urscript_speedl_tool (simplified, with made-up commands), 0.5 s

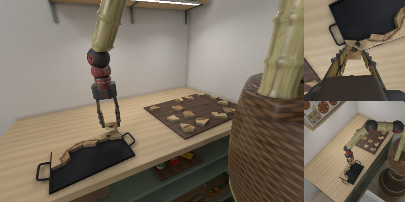R -200 312 567, 1 100 0, -97 1 -24, 50. Base. Camera 385, -2 36 93, 100 5 0

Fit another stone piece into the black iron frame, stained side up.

speedl(in_tool([0.130, 0.181, 0.004, 0.01, 0.00, -0.62]), a=5)
rq_move(170)
set_base([0.000, 0.000, 0.000])
